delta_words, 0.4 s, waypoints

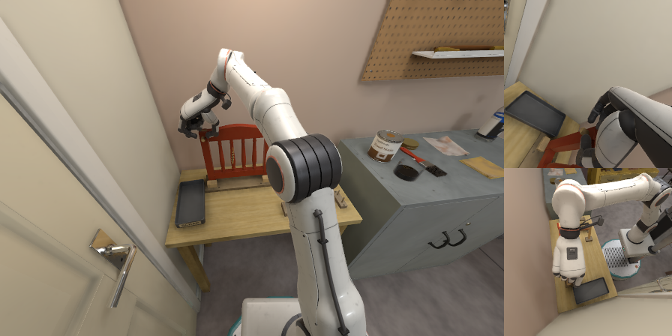R -198 388 627, -1 98 18, -100 0 -6, 15, tips 24 41 154, 24 93 157, 9 62 105, -14 57 94, -30 55 84. Base. Head 0 41. Camera 680, 0 66 75, 100 0 0

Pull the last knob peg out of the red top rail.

R right 2 down 13 away 6 close 9t501505500i501492500m500500500r500500500l500500500 B500500500 E500500
